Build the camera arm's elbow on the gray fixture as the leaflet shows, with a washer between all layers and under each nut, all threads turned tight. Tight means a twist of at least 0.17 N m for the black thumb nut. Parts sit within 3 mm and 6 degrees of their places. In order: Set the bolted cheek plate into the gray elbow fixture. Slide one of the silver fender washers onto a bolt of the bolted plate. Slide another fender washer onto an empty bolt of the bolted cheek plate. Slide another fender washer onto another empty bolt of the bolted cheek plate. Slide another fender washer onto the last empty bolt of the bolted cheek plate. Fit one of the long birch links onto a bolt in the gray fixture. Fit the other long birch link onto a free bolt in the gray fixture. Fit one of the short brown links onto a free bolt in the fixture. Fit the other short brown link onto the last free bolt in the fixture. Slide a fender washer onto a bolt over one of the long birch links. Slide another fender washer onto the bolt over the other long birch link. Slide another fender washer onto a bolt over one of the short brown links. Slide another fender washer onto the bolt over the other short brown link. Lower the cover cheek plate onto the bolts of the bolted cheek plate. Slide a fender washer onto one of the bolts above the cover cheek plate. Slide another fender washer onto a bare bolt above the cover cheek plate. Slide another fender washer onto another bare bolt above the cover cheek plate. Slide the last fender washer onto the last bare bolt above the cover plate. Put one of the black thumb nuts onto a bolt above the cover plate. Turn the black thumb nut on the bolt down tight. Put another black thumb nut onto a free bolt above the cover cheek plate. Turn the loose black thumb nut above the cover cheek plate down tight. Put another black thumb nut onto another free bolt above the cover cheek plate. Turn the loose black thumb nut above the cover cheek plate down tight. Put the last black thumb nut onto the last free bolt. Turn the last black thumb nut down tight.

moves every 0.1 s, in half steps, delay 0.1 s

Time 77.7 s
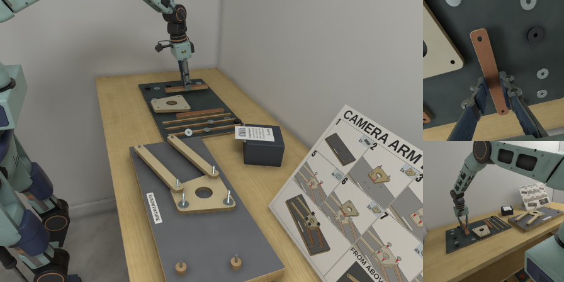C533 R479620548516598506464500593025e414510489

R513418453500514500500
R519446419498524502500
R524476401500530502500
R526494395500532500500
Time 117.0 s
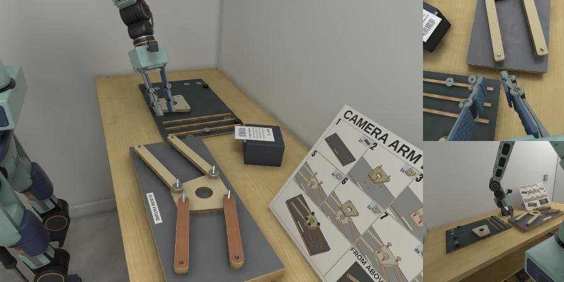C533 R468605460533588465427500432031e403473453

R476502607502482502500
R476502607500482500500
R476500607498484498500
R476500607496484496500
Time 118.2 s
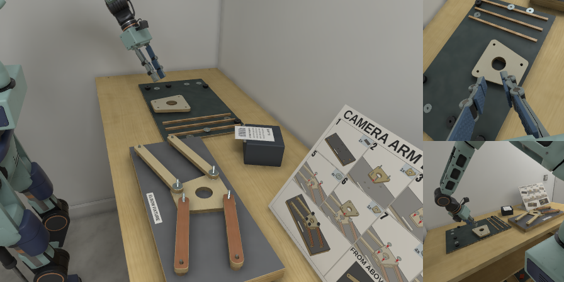C533 R452605530553581474456500410031e398489486

R476508605497484488500
R478516603497484486500
R481538583499486488500
R489568549500490494500
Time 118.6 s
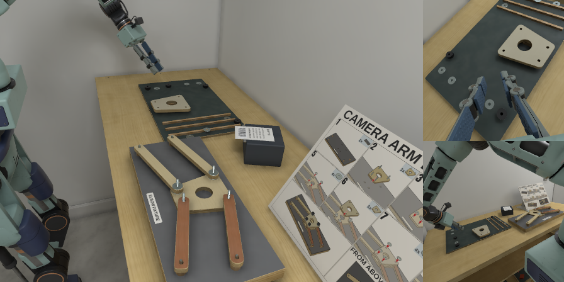C533 R447607552563574478468499405031e392501500

R497574522500494498500
R502554506
R498532500
R500514500
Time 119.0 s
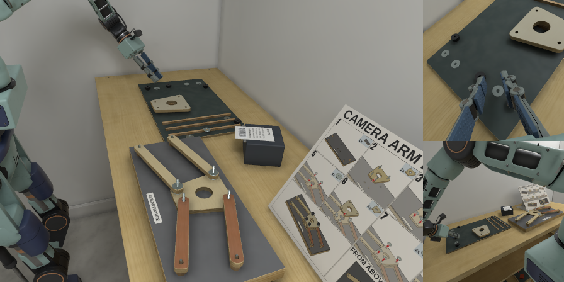C533 R446620560566572480472499404031e390512508

hold
hold
R500500498
hold
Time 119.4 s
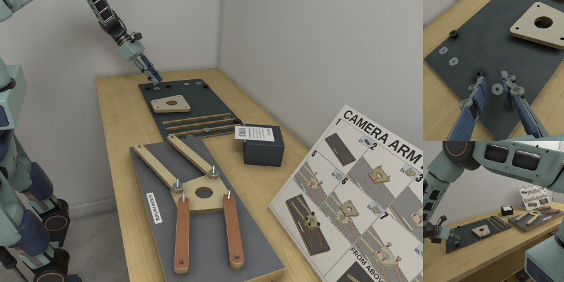C533 R446622560566572481472500404031e390513508

hold
R500514500
R498528500
R498530500
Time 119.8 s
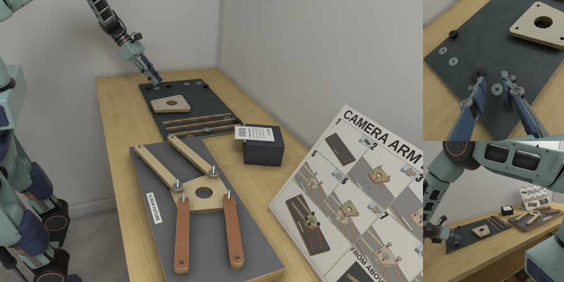C533 R446623559566572481472500404031e390514508

R498522500
R498514500
R500506500
R500506500500500500500
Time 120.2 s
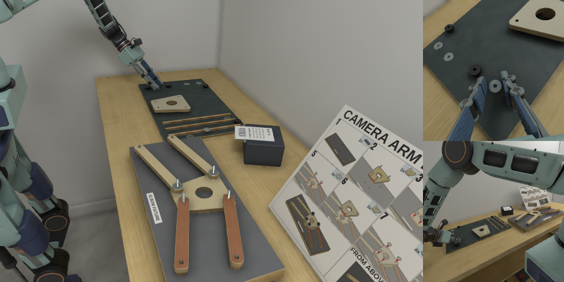C533 R445627559567572481472500404031e390517510

hold
hold
R500504498
R500504500500500502492
hold
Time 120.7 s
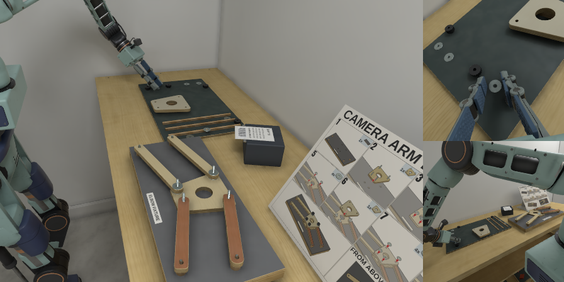C533 R445627559567572481472500404031e390517510

hold
R498502498500500500500
R500502496
R498502494
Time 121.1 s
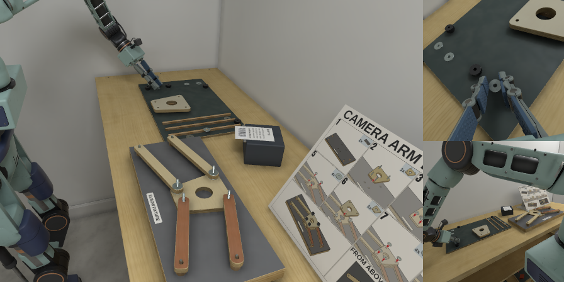C533 R445627560567572481472500404023e390517510

R498502492
hold
hold
hold
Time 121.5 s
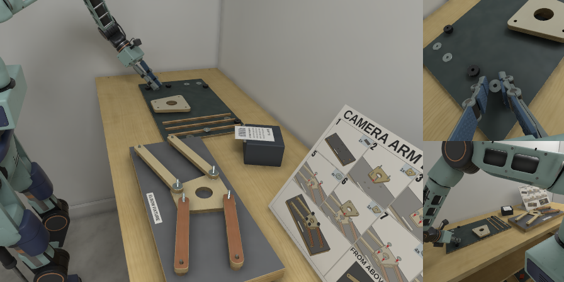C533 R445627558567572481472500404023e390516509

R500502500500500500496
hold
hold
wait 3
R500482500
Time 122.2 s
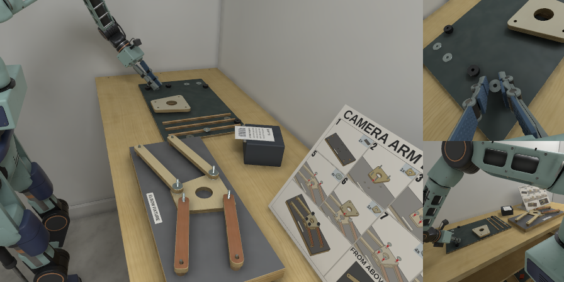C533 R445627558567572481472500404023e390516509

R500456498
R500424496500502502500
R503408488e506438464
R510416461502506504500
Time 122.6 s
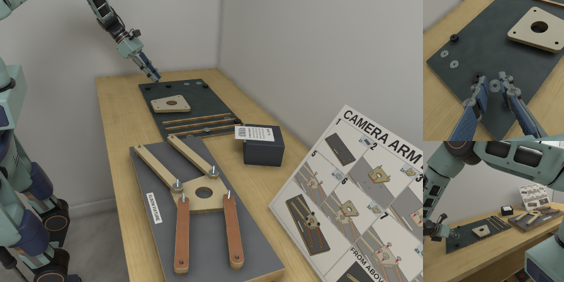C533 R445616558566572481472501404023e390510507

R518438431502512508500
R523468409503514510500
R524492401503516512500
R524500395503516512500
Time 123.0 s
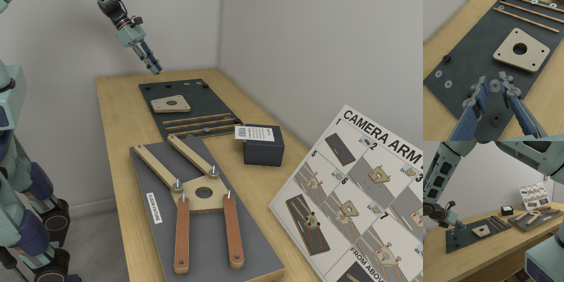C533 R449605542560577478465501406023e393495495

R524500397503516512500
R526502395503516512500
R526502395503516512500
R524500395505516510500
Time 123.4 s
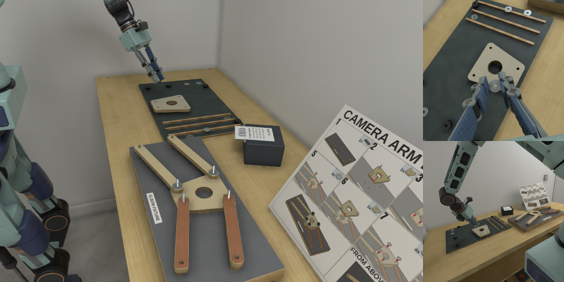C533 R454605520551582474454500411023e398485482

R524500395505516510500
R524500397505516510500
R526502397504516508500
R526502397504516506500
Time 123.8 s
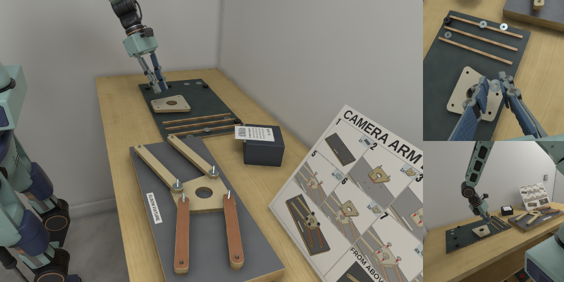C533 R460605497541587473444501417023e400478469

R526500397502516504500
R526500395502516502500
R524500397500516502500
R524502395500516500500
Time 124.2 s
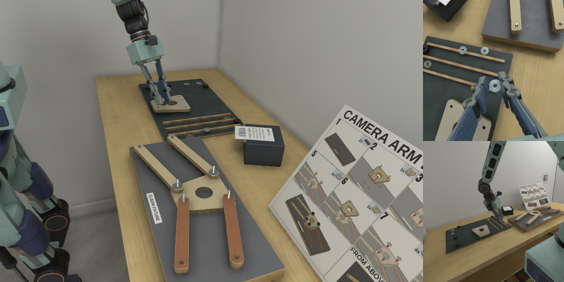C533 R465606474535589470434500425023e402475459

R526502397498514500500
R526502397498514498500
R526500395496516498500
R524500397494516496500
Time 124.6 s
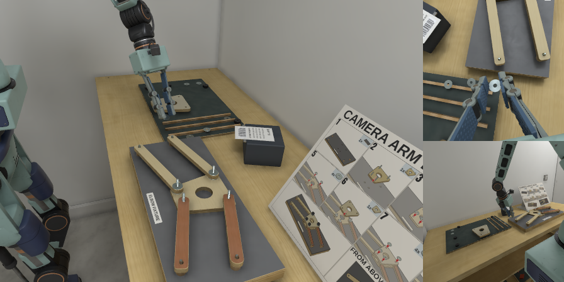C533 R471606451532588466426501432023e404473451

R526502397494516496500
R526502395492514494500e519506475
R526502395490514493500
R524502395488516493500
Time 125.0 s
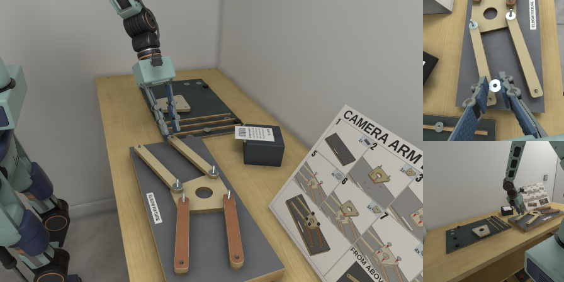C533 R476606429531585458419500441023e407474446

R526502397488516491500
R526502397488514491500
R526502395488514493500
R524502397488514493500
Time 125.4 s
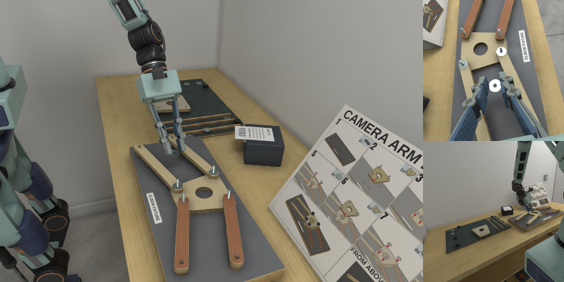C533 R482607406529580448413500451023e412477443

R526500399488516493500
R526500403488514493500
R521502409488512495500
R516502435492510496500
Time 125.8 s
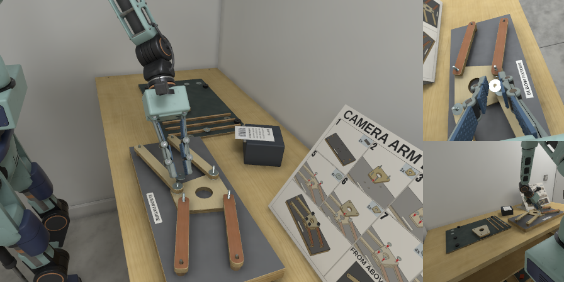C533 R487607384526574438408500461023e419483439

R510500461496506498500
R505498482
R500500494498500500500
hold
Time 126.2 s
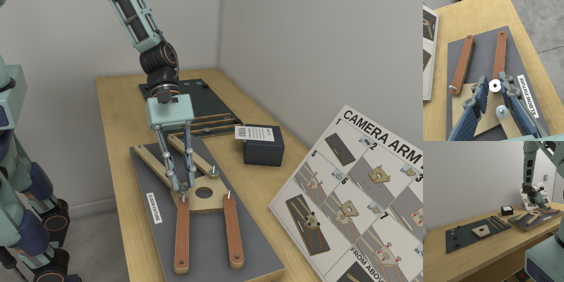C533 R489607376525572435407500464023e422486437

hold
hold
R502504498
R504506494
R504508494
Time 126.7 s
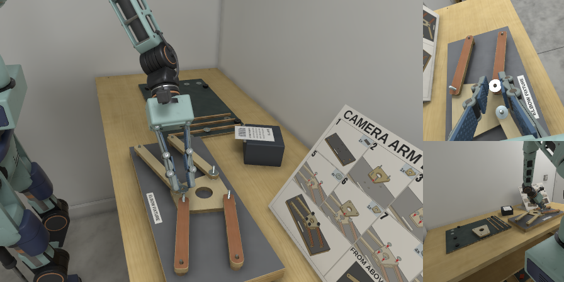C533 R489608376525572435407500465023e423487437

R502508498
R500508500
R500512502
R498522502
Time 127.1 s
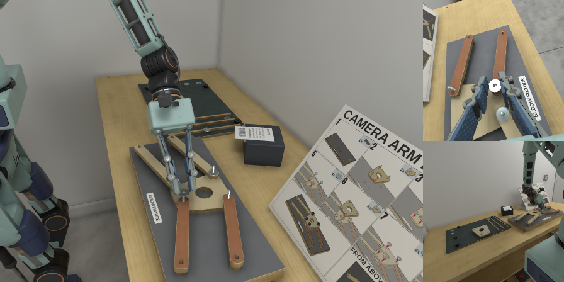C533 R490609375525572435407500464023e424488437

R500532500
R500524500
R500510500
hold
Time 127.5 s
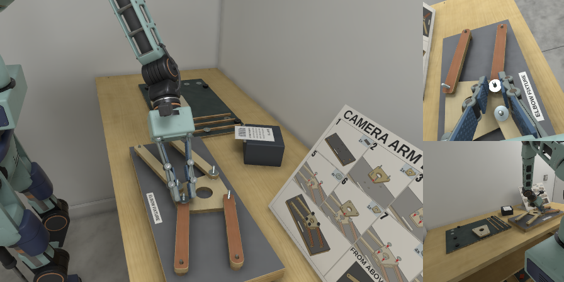C533 R490615375525572435407500464023e427492438

hold
R500500500500500500510
R500500500500500500508
hold
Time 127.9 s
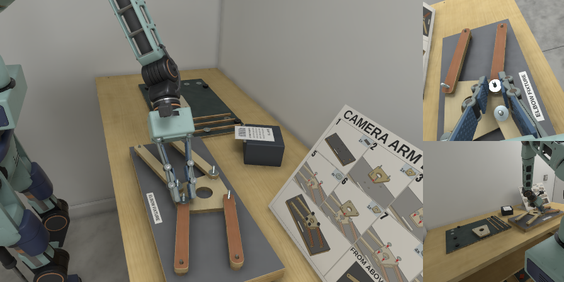C533 R490615375525572435407500464024e427492438

hold
R500498500
R500478500
R500458502500502500500
